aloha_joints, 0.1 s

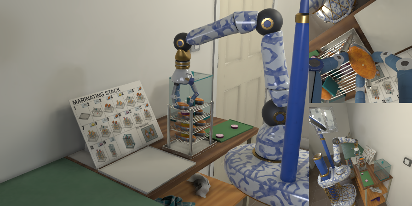R joints -35 4 -15 108 1 69 -10, 409 132 242, 0 1 -100, 87 50 0, 46, tips 0 -31 146, 28 16 146, -27 15 146. Torso joints 502. Base. Camera -463 1278 704, 63 -71 -30, -75 -66 -1
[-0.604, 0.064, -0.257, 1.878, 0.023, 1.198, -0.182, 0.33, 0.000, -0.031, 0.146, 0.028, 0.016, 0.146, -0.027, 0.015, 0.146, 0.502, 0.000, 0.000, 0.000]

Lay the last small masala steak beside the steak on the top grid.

[-0.515, 0.085, -0.316, 1.843, 0.033, 1.219, -0.336, 0.22, 0.000, -0.026, 0.145, 0.019, 0.011, 0.143, -0.019, 0.014, 0.144, 0.502, 0.000, 0.000, 0.000]
